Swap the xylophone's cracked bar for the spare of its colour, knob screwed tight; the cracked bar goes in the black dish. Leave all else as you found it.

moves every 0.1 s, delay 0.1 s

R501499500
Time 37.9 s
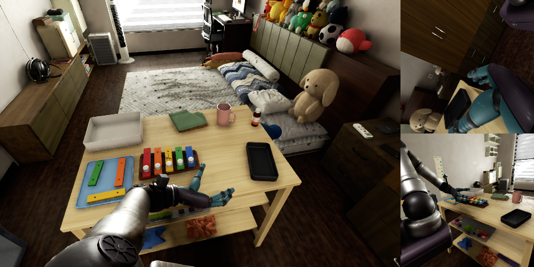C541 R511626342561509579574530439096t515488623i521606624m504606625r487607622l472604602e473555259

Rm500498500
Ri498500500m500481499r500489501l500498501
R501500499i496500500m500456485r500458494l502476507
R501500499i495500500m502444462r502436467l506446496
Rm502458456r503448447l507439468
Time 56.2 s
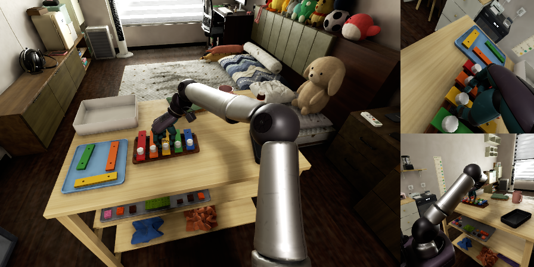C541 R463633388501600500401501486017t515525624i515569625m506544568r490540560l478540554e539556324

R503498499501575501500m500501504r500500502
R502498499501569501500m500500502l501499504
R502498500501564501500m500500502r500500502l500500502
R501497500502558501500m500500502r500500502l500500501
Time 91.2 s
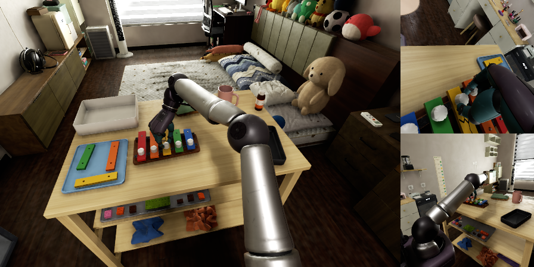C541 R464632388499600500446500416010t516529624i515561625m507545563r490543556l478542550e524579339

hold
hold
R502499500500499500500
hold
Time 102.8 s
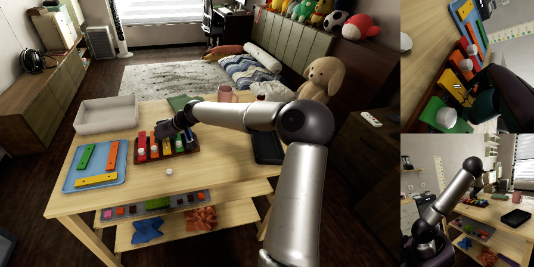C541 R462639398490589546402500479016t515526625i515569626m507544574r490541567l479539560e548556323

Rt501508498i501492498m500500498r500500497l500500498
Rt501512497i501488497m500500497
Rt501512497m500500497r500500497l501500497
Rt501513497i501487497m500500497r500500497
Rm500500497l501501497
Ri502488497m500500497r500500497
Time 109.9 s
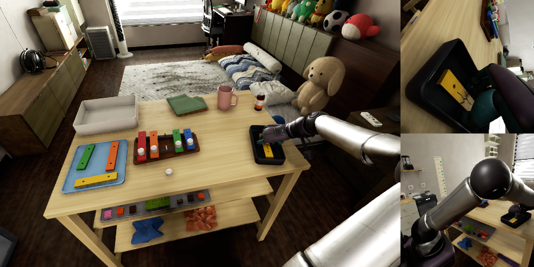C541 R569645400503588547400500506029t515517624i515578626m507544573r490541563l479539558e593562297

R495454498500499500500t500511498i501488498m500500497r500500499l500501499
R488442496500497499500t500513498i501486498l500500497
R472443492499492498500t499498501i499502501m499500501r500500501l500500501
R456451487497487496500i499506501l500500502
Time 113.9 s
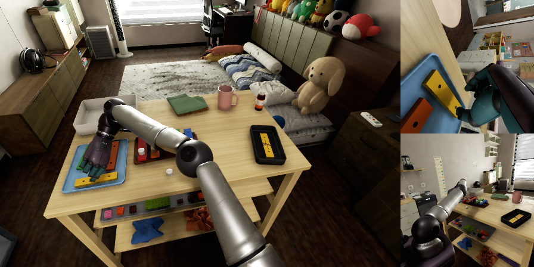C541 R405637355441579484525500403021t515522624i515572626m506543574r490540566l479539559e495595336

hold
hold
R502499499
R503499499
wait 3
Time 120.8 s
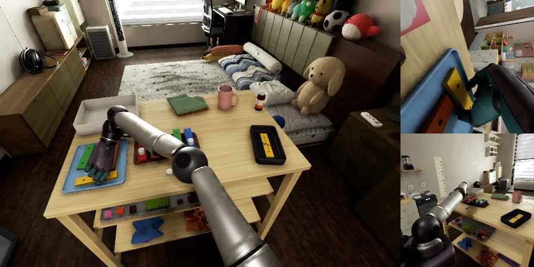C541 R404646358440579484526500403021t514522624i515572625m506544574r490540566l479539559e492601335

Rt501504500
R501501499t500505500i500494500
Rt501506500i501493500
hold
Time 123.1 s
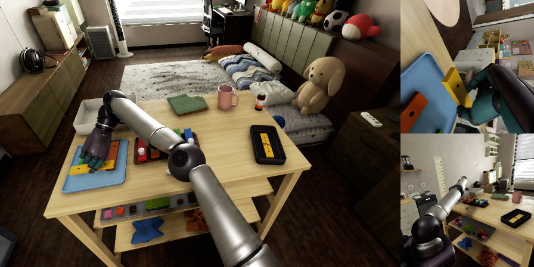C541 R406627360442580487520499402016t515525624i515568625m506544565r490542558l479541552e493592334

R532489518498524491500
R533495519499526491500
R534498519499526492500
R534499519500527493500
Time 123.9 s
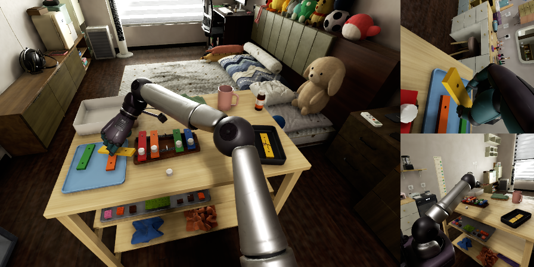C541 R426623373456589514466498406016t515525624i515568626m506544567r490541560l479540554e524574337

R533499519502527498500
R533498519503527498500
R533499519503527499500
R533499520504527500500
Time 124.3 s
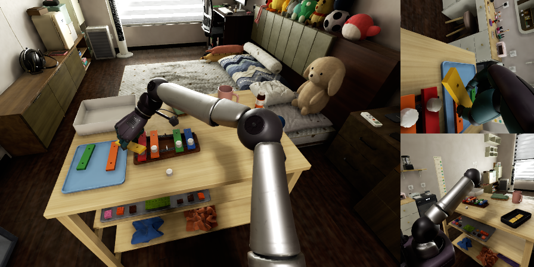C541 R436623380464590527441501419016t515525624i515568626m506544567r490541560l479540554e536566333

R534500520505526502500
R534499521506526502500
R534499520506526503500
R533499520507526504500
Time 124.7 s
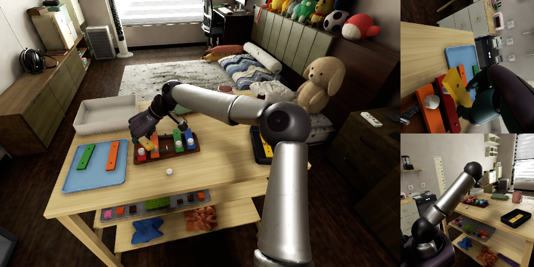C541 R446623387473588540421504439016t515525624i515568626m506544567r490541560l479540554e545558326

R533500520507526505500
R533501520508526506500
R531506519508524506500
R528513517508521506500
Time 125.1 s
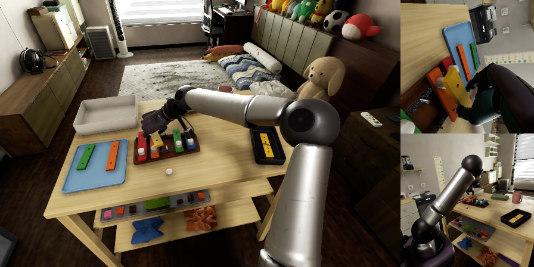C541 R456623394481583553407503463016t515525624i515568626m506544567r490541560l479540554e551553319

R521520512506515504500
R513524506
R506519502
hold
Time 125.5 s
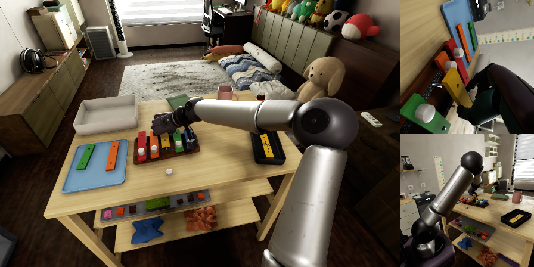C541 R462629398487579560402500478016t515525624i515568626m506544567r490541560l479540554e553553319

hold
R501501499t499505499m500500501r500500501
hold
hold
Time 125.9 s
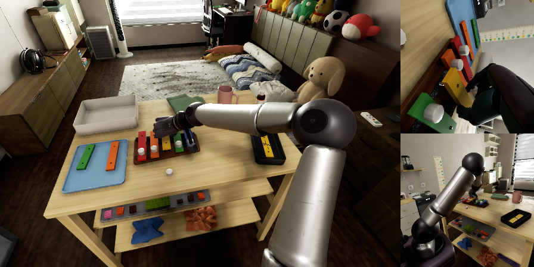C541 R462631398487579560402500479016t515525624i515568626m507544567r490541560l479540554e553553319

hold
R500501499
R500504499500499501500
R500506499
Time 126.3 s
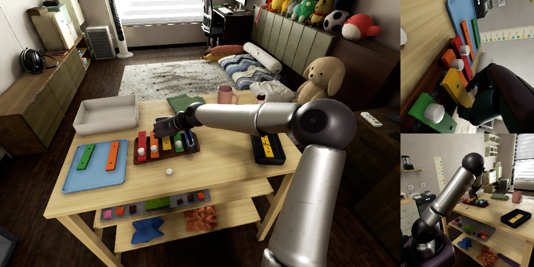C541 R462631398487579560402500479016t514525624i515568626m507544567r490541560l479540554e554554319

R500507499
R501507499
R501507499
R501507499
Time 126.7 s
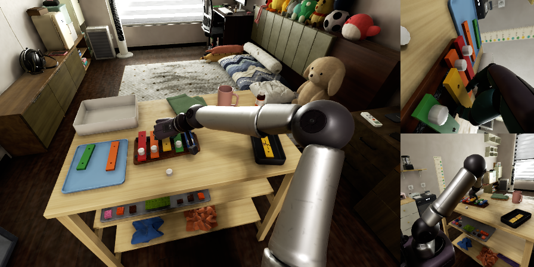C541 R462634398486579560402500478016t514525624i515568626m507544567r490541560l479540554e554555321

R501507499
R500507499
R500507499
R501507499
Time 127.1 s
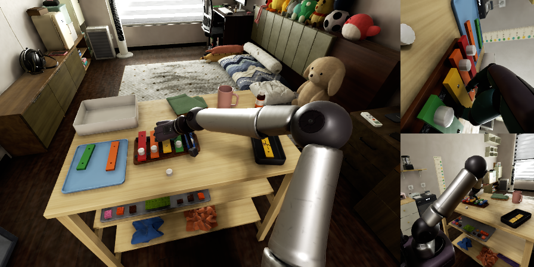C541 R462636398486579560402500478016t514525624i515568626m507544567r490541560l479540554e555556322

R501507499
hold
hold
hold
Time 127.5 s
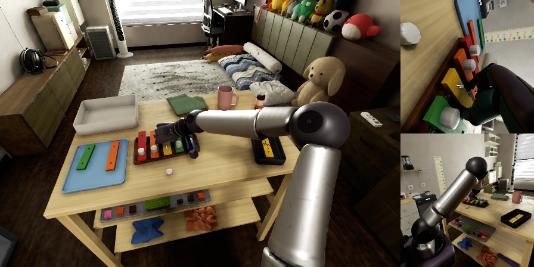C541 R462638398486579560402500478016t514525624i515568626m507544567r490541560l479540554e555557323

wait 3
R500501499
Rt502505499
hold
Rt502507499i501493499r500500499
Rt501508499m500500499
Rt502509498i501492498r499501498l500500499
R501499499t502511498i501490498m500500497r499501498l500501498
Rr500501498
Rr500501498l500501498
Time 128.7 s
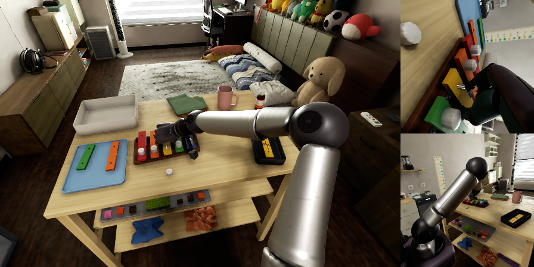C541 R462639398486579560402500478015t514525624i515567626m507544565r490542558l478541553e555557323

Rt502510498m500501498r500501498
hold
hold
Rt501506499i501494499
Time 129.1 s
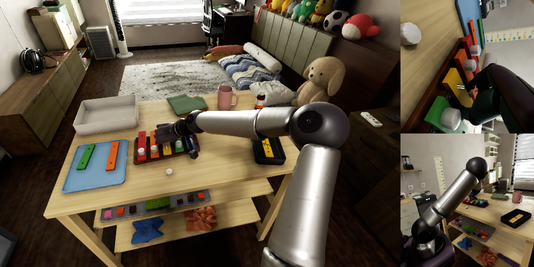C541 R462639398486579560402500478016t514525624i515568626m507545563r490543556l478542551e555557323

Rt500501500i500499500m500499501
Rt500498500i500502500
Rt500496500i500504500
Rt500496500i500504500
hold
Rt500497500i500503500
Rt500496500
Ri500504500
Rt500495500
Ri500505500
R500499500t501494500
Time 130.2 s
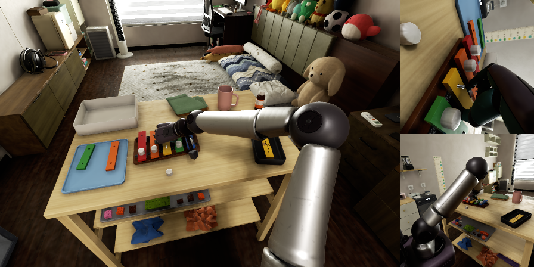C541 R462639398486579560402500478020t514522624i515570625m507544564r490543556l478542551e555557323

R500494499i500505500
R500484499t500494501i499506501
R501472498500499499500t501493501i500508500m500500504r500499502l500500502
R502462496498499499500i500506500m500500506r500498506l500500503
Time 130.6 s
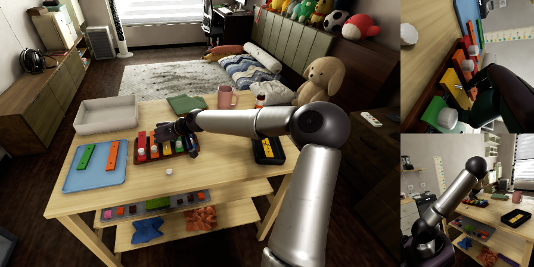C541 R462635398486579560403500478027t515518624i514576626m507544565r490543557l478542552e554556321

R503461489495498497500t500502500i500499499m500499507r500499505l500499503
R505470480489496494500t500505500i500496500m500500506r500499503l501498506
R506481471485493492500i500495500m500500504r500500502l501497504
R507490465482491491500m500500503r500500502
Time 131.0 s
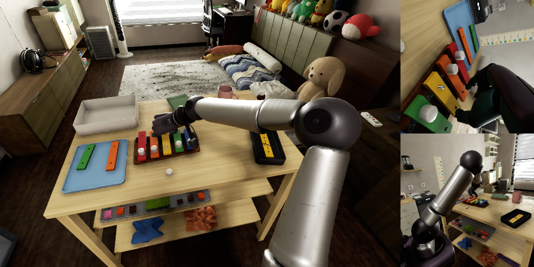C541 R463626393488584553403502474024t515520624i515574625m507544573r490541562l479539558e552550316

R508494463480491491500r500500502l500500502
R508497462479490491500r500500502
R508497462479490491500r500500502
R509498462479490491500
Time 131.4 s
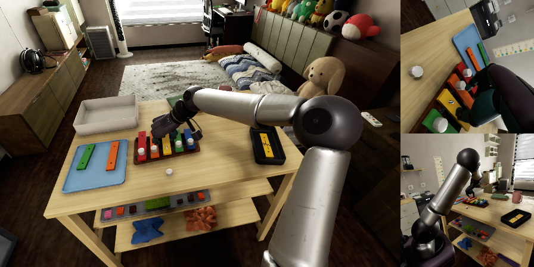C541 R465625381492594533407505463022t515521624i515573625m507543574r490541565l478539559e551549315

R509498462479490492500r500499501
R509499462478490493500r500499501
R507507465480490494500
R506524471483492495500
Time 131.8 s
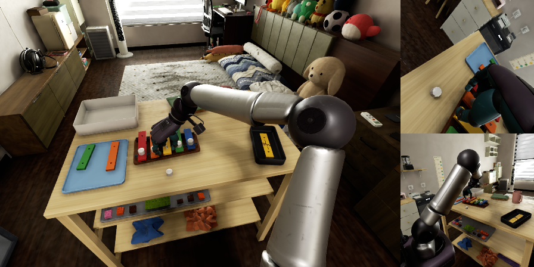C541 R468625369497599511412503453022t515521624i515573625m507543574r490540566l478539559e549550317

R505537479488494497500
R503541487
R502534493
R501521497
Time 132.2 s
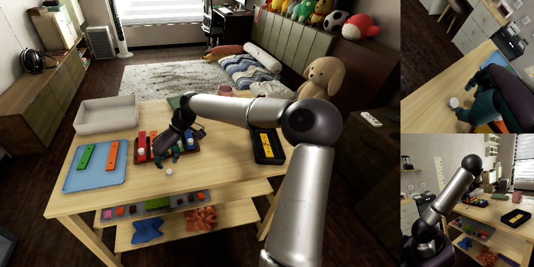C541 R469636364500600500414500448022t515521624i515573625m507543574r490540566l478539559e549555322

hold
R501503499500500500500
hold
hold
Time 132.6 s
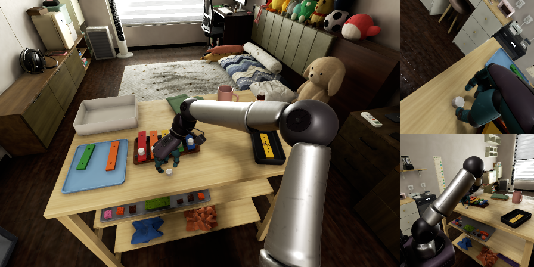C541 R469639363500600500414500448022t515521624i515573625m507543574r490540566l478539559e549556323

hold
R501507501
R501514502
R501519502
R501518501
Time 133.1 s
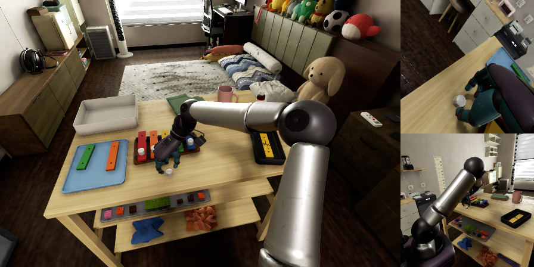C541 R469642364500600500414500448022t515521624i515573625m507543574r490540566l478539559e549558325

R501513500
hold
hold
Rt500506500i500494500
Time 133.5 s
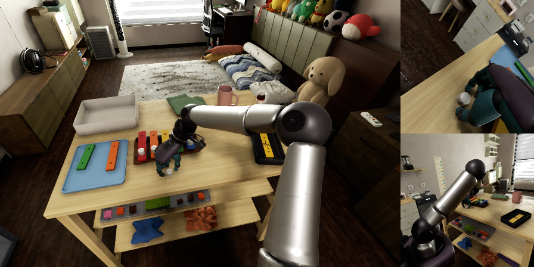C541 R469646364500600500414500448022t515521624i515573625m507543574r490540566l478539559e549559326

Rt500502500i500498500
Rt500507499i501494499m500500499r500500499l501500499
Rt500505500i500495500m499500500r500500501l501500500
Rt500504500i500496500r500500501
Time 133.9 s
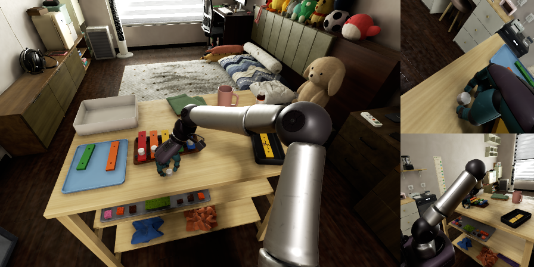C541 R469646364500600500414500448013t515527624i515567625m506543574r490540566l479539559e549559326

Rt500503500i500497500r500500501
hold
Rt500504499i500495499r500500499
Rt500508498i501491498m500500497r500500497l500500497
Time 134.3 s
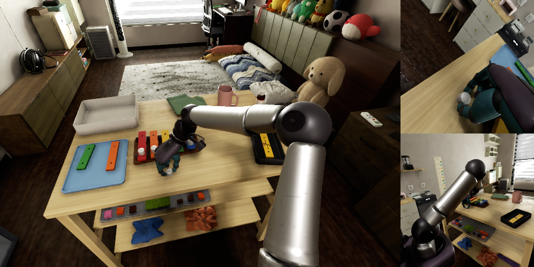C541 R469646364500600500414500448011t515529624i515565625m506543574r490540566l479539559e549559326

Rt500505499i500494499
Rt500505499m501500497r500500497
Rt500506499m501500497r500500497l500500498
Rt500507498i501493498m500500497r500500497l500500498
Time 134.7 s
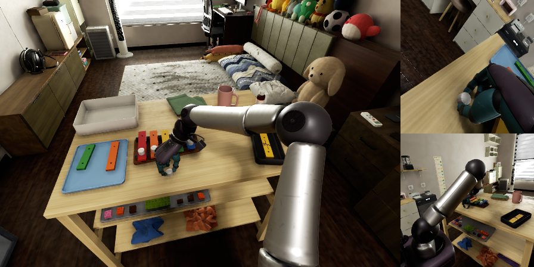C541 R469646364500600500414500448010t515529624i515564625m507543570r490540563l479540556e549559326

Rm500500497r500500497l500500498
Rt500507498m500500497r500500497l500501498
Rt500508498i501493498m500500497r500501498l500501498
Rr500501498l500501498
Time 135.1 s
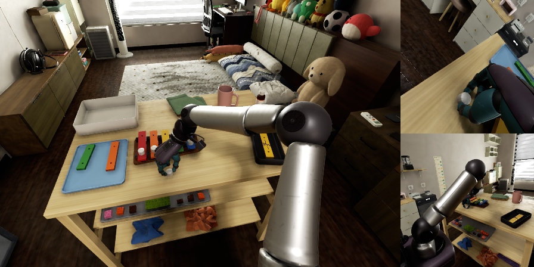C541 R469646364500600500414500448009t515530624i515564625m507543566r490540559l478541553e549559326

R501497499i501492498m500501498l500501498
R501488499r500501498
R501476499t501509498m500501498
R501459500m500501498
R500447502500499500500i502491498r499501499l500500499
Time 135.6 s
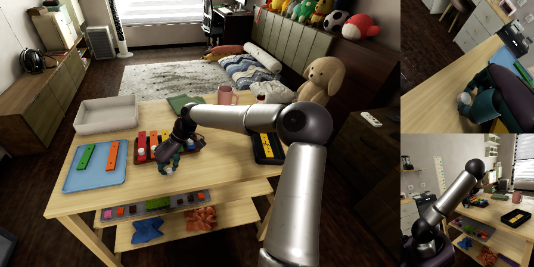C541 R469642364500600500414500448009t515530624i515564625m507544564r490541557l478541552e549557324

R498447512500494500500
R496455524500488500500r499501499
R494471536500482500500t500510498i501490497r500501499
R492485543500479500500t501511497i501489496
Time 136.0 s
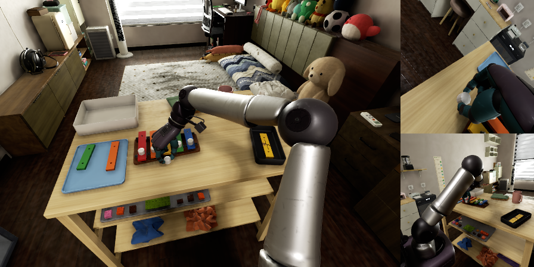C541 R468627369500600500418500442010t515530624i516564625m507545562r490542556l478541551e545557325

R491494547500477500500i501489497
R491500546500477499500
R493507538500477499500
R496513527500479499500
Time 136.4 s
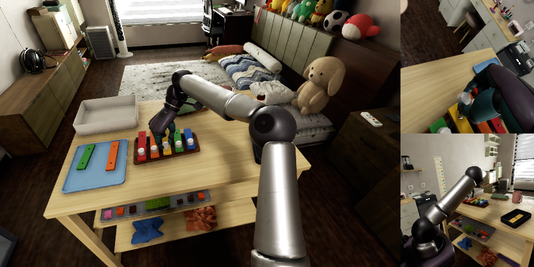C541 R465624383499600500434500425009t516530624i515564625m507545562r490543556l478541551e531572337

R499518515500482500500
R500518507500486500500
R501513502
hold
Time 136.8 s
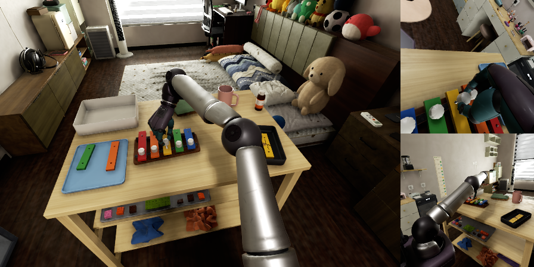C541 R464630388500600500450499414009t516531624i515564625m507545562r490543556l478541551e522582340

R501502499
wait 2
R501500499
R501502499
R501503499
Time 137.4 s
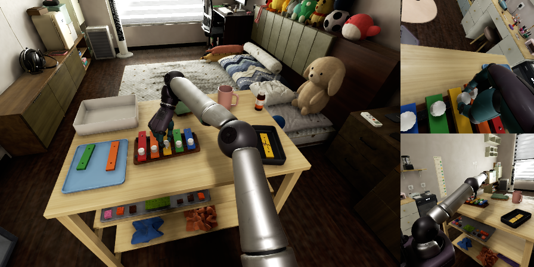C541 R464631388500600500451500413009t516531624i515564625m507545562r490543556l478541551e522582341

R501504499
R501504499
R501504498
R501504498
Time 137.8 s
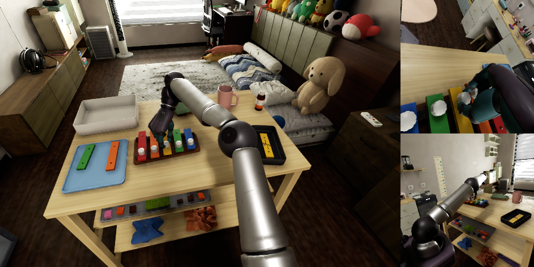C541 R464632388500600500451500413009t516531624i515564625m507545562r490543556l478541551e522583341

R501504499t500510497i502488496
R501503499
hold
Rt499509498i501491498
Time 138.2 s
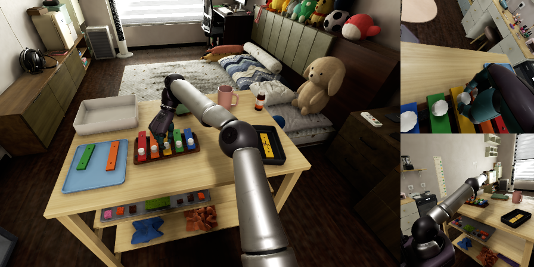C541 R464634388500600500451500413009t516530624i516564625m507545562r490543556l478541551e522583341

Rt499508498i501492498
Rt499504499i501495499m500500501r500500501l501500501
R501500499m500500502r500500502l501500502
Rm500499503
R501500499501501500500i500495499m500499503r500499502l500499502
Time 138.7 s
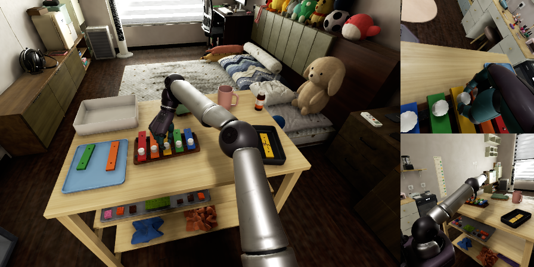C541 R464634388500600500451500413010t516529624i516564625m507545564r490543558l479541552e523583341

R501500499500505500500t499505499i500494499
R501500499500513500500
R501500499500524500500t499506499i501493498
R501499500501539500500t500508498i501492497m500501499r500501499l501501499
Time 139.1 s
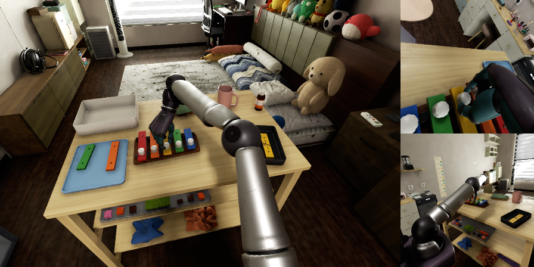C541 R464634388500600500443500418010t515529624i515564625m507544566r490542559l478540553e526580340

R501499499501555500500t500509498i501491497m500501498r500501498
R501498499500567500500t500510497i501490497l500501498
R501498499500574501500t500511497i502489497m500500498r500501498
R501498499500577501500
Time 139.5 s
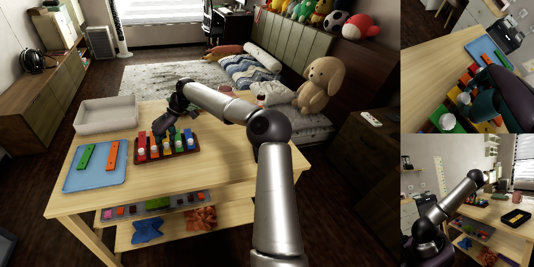C541 R464634388501600500406501466009t516530624i515563625m507545564r490543557l478542552e540565332

R501498499501579501500
R501498499501576501500
R501498499501571501500
R501498499502565501500
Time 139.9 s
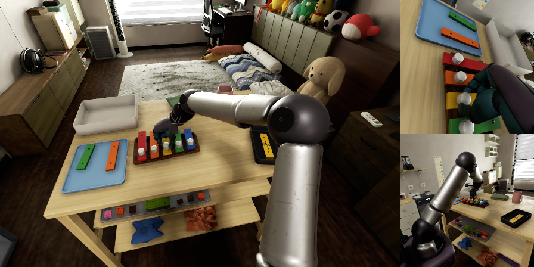C541 R464634388502600499411502545009t514530624i516563625m507545563r490543556l478542551e538547314

R501498500502559501500
R501497499502555501500
R501497499501552500500
R501498499501551500500
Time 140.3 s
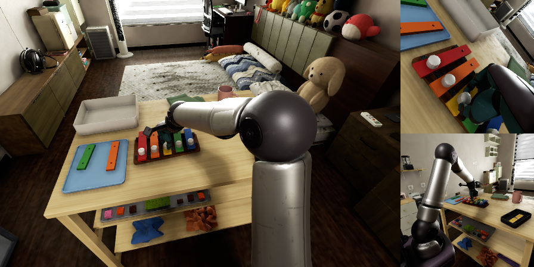C541 R464634388500600499446501584009t514530624i516564625m507545563r490543556l478542551e525540303

R501498499501553499500
R501498499501555499500
R500498500501561498500
R500498500501568498500
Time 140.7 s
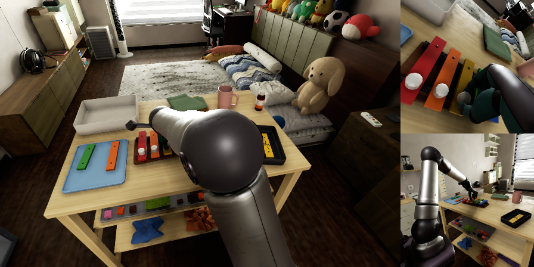C541 R464634388499600498499502600009t515531624i516564625m507545563r490543556l478542551e505540292

R500498499502574498500
R500499499502577497500
R500499498501578497500
R499500498500578498500t502512497
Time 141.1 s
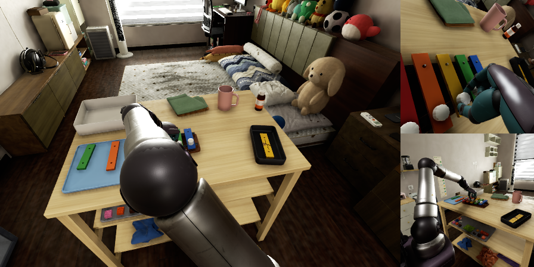C541 R465634389499600500576501565010t515529624i516563625m507545563r490543556l478542551e481555292

R499500497500570498500
R499500497499560499500
R499500497499540499500
R499500497499523499500
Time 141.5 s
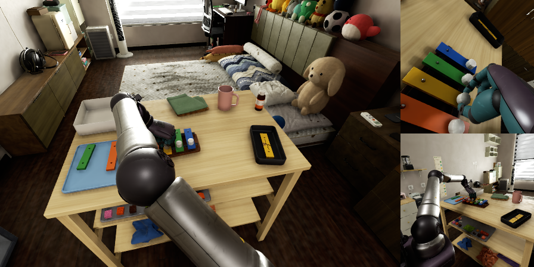C541 R465634389499600501600501504009t515529624i516563625m507544563r490543556l478542551e475570305

hold
hold
Rt501508498i500494498
Rt501505499i500496499
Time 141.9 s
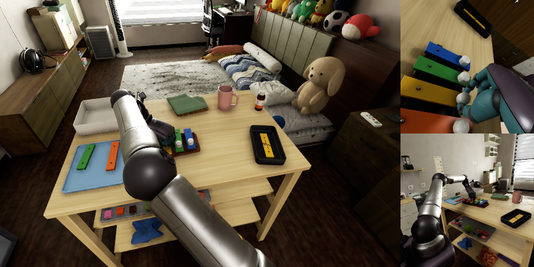C541 R464634388500600500600500495009t516530624i516564625m507544563r490543556l478542551e475573307

Rt500504499i500496499m500500501r500500501l500500501
R501498499500498500500t500501500i501498500r500500501
R502497500500495500500t500499500i501500500m500500499r500500499l500500499
R502496500500484500500t499497500i500502500m500500499r500500499l500500499
